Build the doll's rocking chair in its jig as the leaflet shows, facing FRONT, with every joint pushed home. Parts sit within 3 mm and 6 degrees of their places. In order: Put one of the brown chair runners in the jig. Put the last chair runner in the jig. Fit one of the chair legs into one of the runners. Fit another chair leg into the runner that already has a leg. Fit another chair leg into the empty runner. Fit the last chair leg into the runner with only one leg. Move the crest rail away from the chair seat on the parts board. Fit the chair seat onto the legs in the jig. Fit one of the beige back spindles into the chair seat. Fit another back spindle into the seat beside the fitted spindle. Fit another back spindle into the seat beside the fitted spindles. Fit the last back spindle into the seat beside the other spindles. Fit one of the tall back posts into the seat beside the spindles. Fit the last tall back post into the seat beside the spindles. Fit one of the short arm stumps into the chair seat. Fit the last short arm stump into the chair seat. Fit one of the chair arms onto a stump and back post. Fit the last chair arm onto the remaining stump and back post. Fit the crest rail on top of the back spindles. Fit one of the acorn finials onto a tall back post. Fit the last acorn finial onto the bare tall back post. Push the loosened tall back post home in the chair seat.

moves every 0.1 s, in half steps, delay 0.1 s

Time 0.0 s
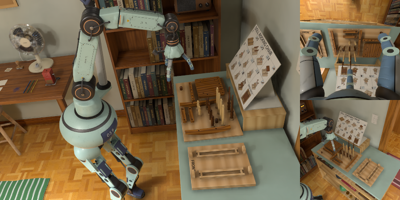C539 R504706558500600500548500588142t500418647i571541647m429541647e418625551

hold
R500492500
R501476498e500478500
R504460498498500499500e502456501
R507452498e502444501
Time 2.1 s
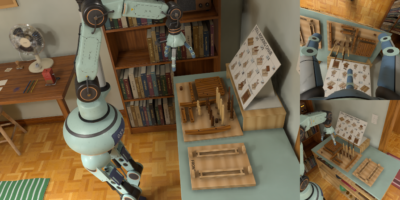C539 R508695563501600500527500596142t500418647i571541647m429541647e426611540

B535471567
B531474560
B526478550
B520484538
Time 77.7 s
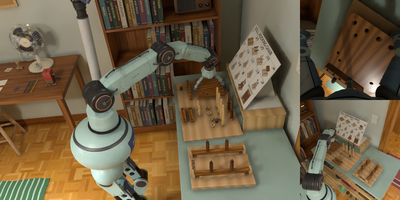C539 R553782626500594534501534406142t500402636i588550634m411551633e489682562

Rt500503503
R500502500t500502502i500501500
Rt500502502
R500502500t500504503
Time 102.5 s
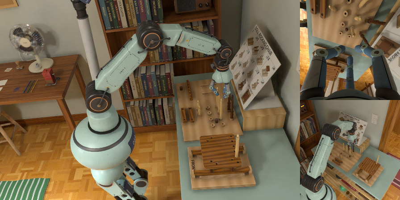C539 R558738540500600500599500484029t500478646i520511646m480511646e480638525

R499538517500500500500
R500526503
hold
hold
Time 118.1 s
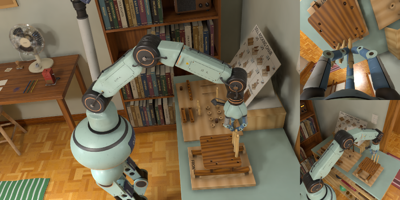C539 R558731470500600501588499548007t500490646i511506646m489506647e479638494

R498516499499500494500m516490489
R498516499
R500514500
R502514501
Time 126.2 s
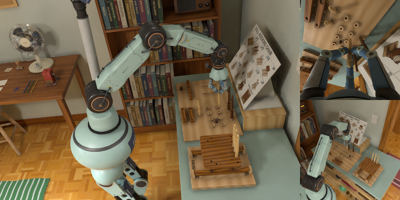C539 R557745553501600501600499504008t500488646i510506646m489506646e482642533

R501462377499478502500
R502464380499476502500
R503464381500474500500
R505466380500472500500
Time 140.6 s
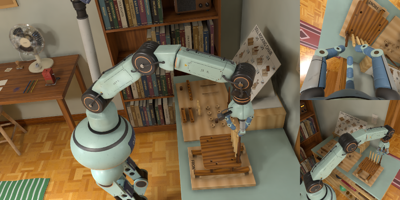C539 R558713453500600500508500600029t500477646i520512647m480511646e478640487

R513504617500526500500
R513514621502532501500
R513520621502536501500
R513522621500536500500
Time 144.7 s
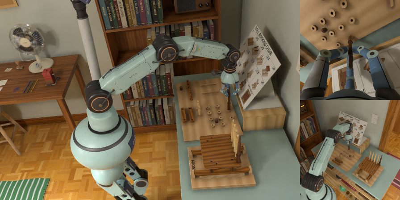C539 R572757560500600500586500551013t500485646i512507647m487508647e493662536

Rt500504500i495497500m504497500
Rt500502499i497498498m503499498
Rt500506497i491495494m509495495
Rt500511493i485491489m515492490
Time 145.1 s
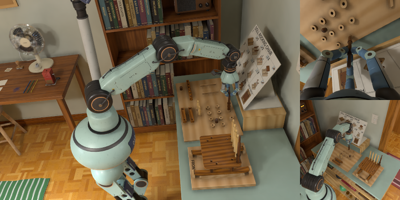C539 R572757560500600500586499551009t500487647i510506647m489506647e493662536

R500498500t500512493i484491489m516491490
R500484500
R500468500
R500452497
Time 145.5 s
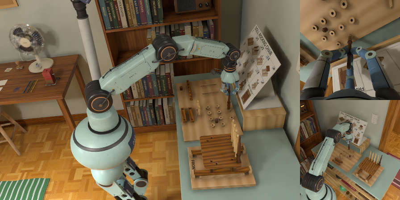C539 R572754560500600500586499551006t500488646i508505646m490506646e493662536

R497444490
R493438469
R487436445
R482438418
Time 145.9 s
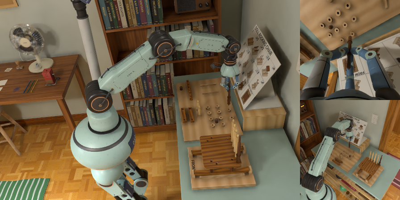C539 R571742556501600501586499551006t500488646i508505646m490506646e490655534

R481442397
R480450386500502500500
R479454383499504502500
R479458380
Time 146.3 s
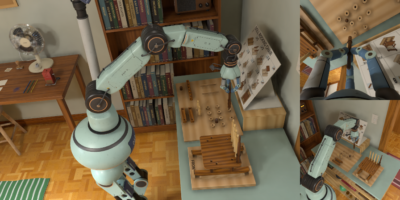C539 R566730533501600501586499550006t500488646i508505646m490506646e484642523

R479462380499502502500
R481466381i486491491m515490490
R482472383500502500500
R482484393
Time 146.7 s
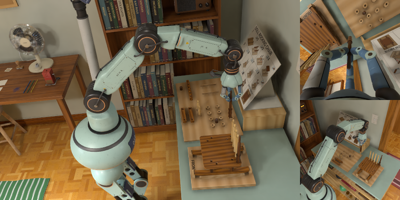C539 R562722506501600501587499549006t500488646i508505646m490506646e478634511

R484494407
R488506430
R492516451
R497522475
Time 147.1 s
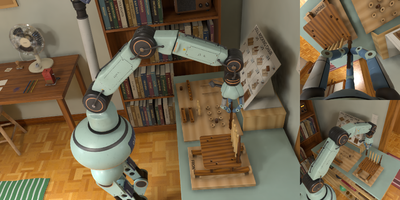C539 R558721488501600501587499549006t500488646i508505646m490506646e476633503

R501524493
R500516500
hold
hold
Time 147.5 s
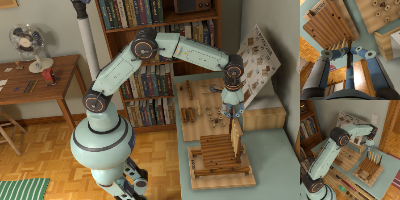C539 R558725485500600501587499548006t500488646i508505646m490506646e477634501

R502508504497500500500
R505516506494500501500
R504516505
R502514501
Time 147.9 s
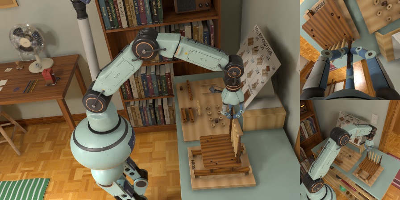C539 R559727486500600498587501549006t500488646i508505646m490506646e477634502

R498514499
R500516500
R500514500
R500510500i486492491m514489490
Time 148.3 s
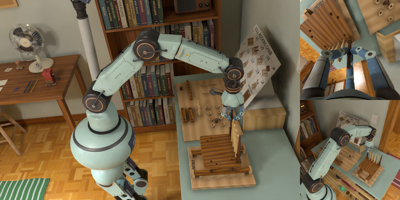C539 R559731486500600498587501549006t500488646i508505646m490506646e478635502

hold
R500502500
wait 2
Rt500506497i493496496m507495496
Rt500501500i499500500m501500500
Rt500498500i502501500m498501500
Rt500496500i504502500m497502500
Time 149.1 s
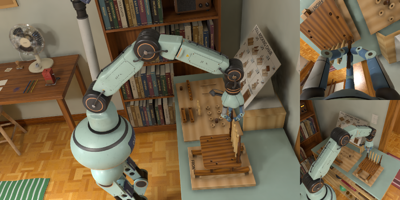C539 R559731486500600498587501548008t500487646i509505646m489506646e479636502

Rt500491500i510506500m492504500
Rt500490500i510506500m491505500
Rt500494500i507504500m494504500
hold
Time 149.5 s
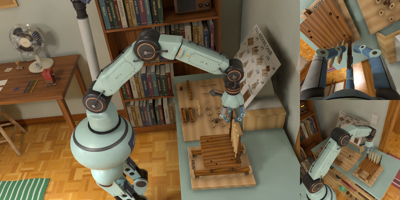C539 R559732486500600498587501548026t500478646i518510646m482510646e479636502

hold
Rt500501501
R500490500
R500474500
R500452500
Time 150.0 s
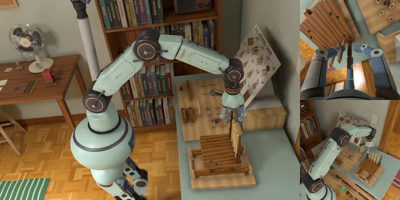C539 R559731486500600498587501548029t500477647i519511646m481511646e478636502

R500432500499502502500
R497430508
R491446521500504500500
R482470539500508500500
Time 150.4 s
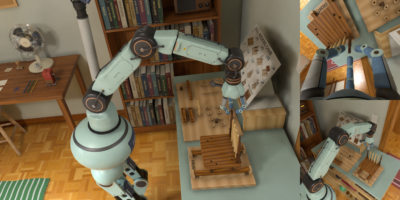C539 R559718487500600498588501548028t500478647i519511646m481511646e475632503

R474494563500512500500
R467520586500516500500
R461542599502522501500
R459556605503528500500
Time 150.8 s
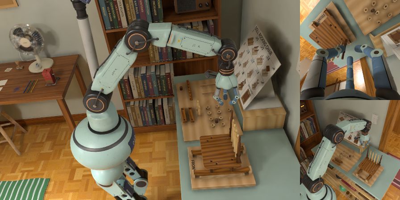C539 R553716500500600498592501540028t500478647i519511646m481511646e470627509

R459564602503530500500
R460568598503532500500
R461572596503534500500
R463574593503532500500
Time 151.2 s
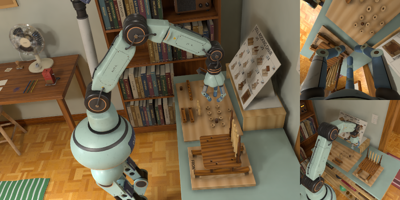C539 R544730523500600499598500518028t500478647i519511646m481511646e468625517

R463578593503530500500
R463580593501528498500
R463580587500524500500
R467578576502518501500
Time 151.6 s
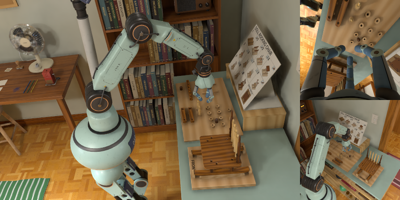C539 R536747544501600499600499495028t500478647i519511646m481511646e470628527

R472572556503512500500
R480560535
R491546515503502500500
R498528503
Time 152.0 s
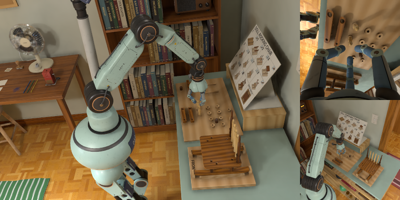C539 R530762557500600500599500485028t500478647i519511646m481511646e475635535

hold
R500502500
hold
hold
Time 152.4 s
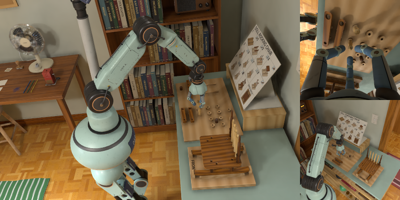C539 R530766557500600501599500484028t500478647i519511646m481511646e477637536

R500510500
R500522500
R502532501
R503538500
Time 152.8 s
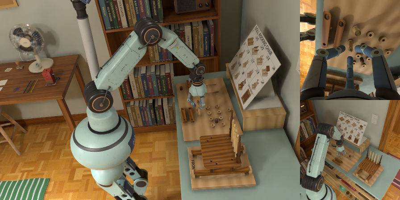C539 R530769557500600501599500484028t500478647i519511646m481511646e478638536

R500534500
R500522500
R500512500
hold
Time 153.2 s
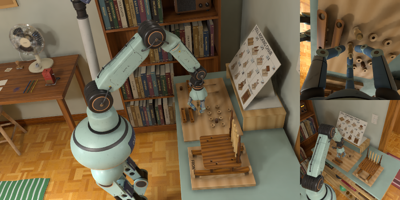C539 R530776557500600501599500484028t500478647i519511646m481511646e481643537

hold
R500500500498500499500
hold
hold
Rt500506500i497498501m503498501
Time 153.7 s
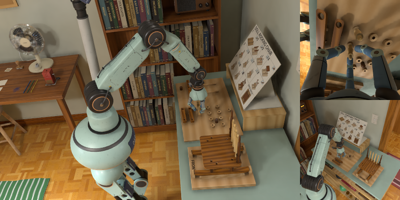C539 R530776557501600500599499484028t500478647i519511646m481511646e481643538

R500498500
Rt500506499i496498500m504498500
Rt500506500i495497500m505497500
Rt500505500i495497500m505497500
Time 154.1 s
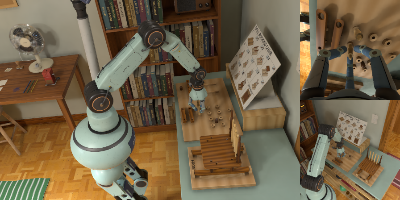C539 R530776557501600500599499484021t500483647i517509647m483510647e481643538

Rt500505500i495497500m505497500
Rt500506500i495497500m505497500
Rt500503499i496498498m504498498
Rt500507496i490495494m510494494
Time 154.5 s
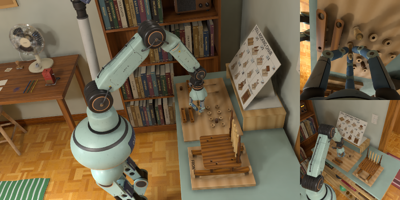C539 R530776557501600500599499484012t500488647i513507648m487508648e481643538

Rt500511493i484491490m516491490
R500498500t500513492i483490489m517490489
R500482500i484491490
R500468500
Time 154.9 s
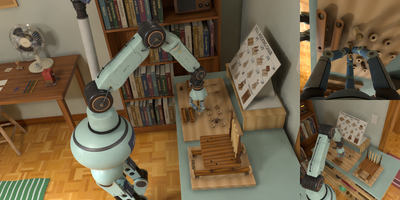C539 R530776557501600500599499484009t500489646i512506647m488507647e481643538

R498458496t500512494
R499452489
R503448464500498500500
R505448435500496500500
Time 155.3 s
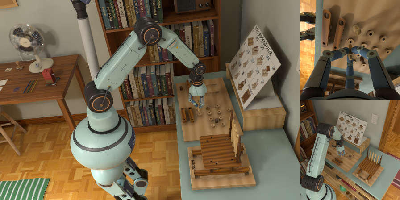C539 R530767556501600500599499484009t500489646i512506646m488507646e477637535

R504454407502494501500
R506458388502492501500
R507460379499488502500
R507464376497486500500
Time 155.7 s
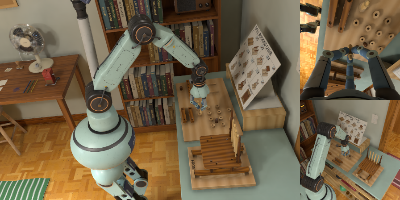C539 R531756537501600501599499489009t500489646i512506646m488507646e472629524

R505466375497486500500
R507466374499484502500
R507468374500484500500
R508470375498486499500
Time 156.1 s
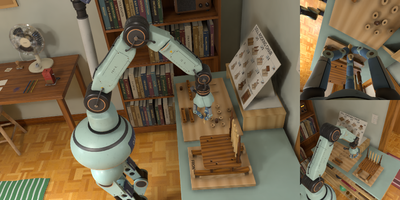C539 R532748510500600501600500500009t500489646i512506646m488507646e468625511

R508472375497486500500
R508472375497486500500
R508474372499490502500
R508480375499494502500
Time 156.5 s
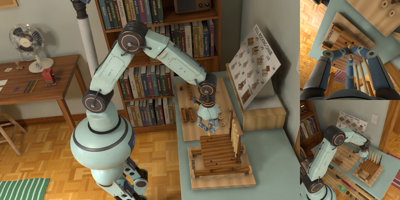C539 R533742482501600501599499511009t500489646i512506646m488507646e466625499

R508490382498496499500
R506500398
R504510422
R503518447
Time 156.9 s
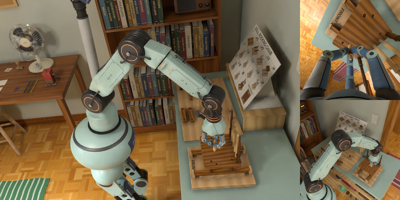C539 R534739456501600502599499515009t500489646i512506646m488507646e468629488

R504524472
R502526491
R500516500
hold
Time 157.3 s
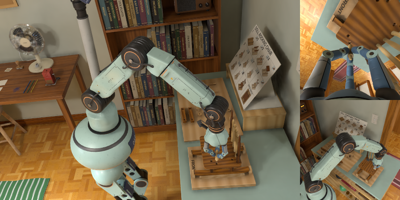C539 R535744448500600501599499515009t500489646i512506646m488507646e470633484

R500500500
hold
R500502500
R500508500498500499500
R500514500497500498500
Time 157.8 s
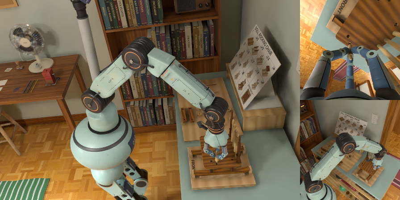C539 R535745448501600501599499514009t500489646i512506646m488507646e471634483

R500516500
R500514500
R500514500
R500514500
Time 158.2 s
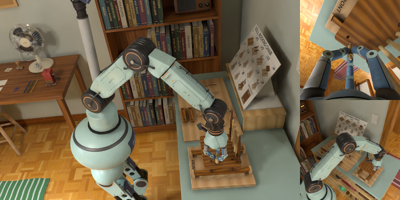C539 R535748448502600499599498514009t500489646i512506646m488507646e471634483

R500514500
R500512500
R500508500
hold
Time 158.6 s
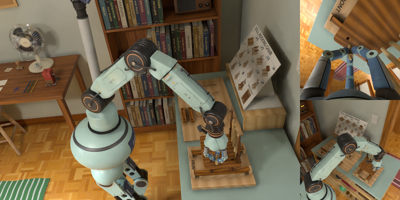C539 R535751448502600499599498514009t500489646i511506646m488507646e472636483

hold
Rt500506497i491496496m508495496
Rt500501500i499500500m501500500
Rt500498500i502501500m498501500
Rt500496500i504502500m497502500
Rt500489499i508505499m492504499
Rt500489500i508505500m492505500
